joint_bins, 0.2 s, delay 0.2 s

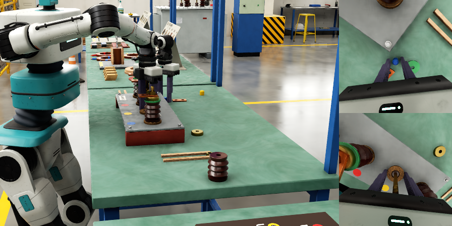R joints 106 4 -110 90 -74 71 35, 418 32 71, 0 0 -100, 71 -71 0, 61. L joints 83 74 -95 104 -95 80 -84, 417 402 16, 0 0 -100, -91 42 0, 37. Torso joints 369. Base. Camera 761 -1531 532, -16 95 -28, 99 17 0

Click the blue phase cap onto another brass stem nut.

128 128 128 128 128 128 128 147 128 128 128 128 128 128 128 0 128 128 128 128
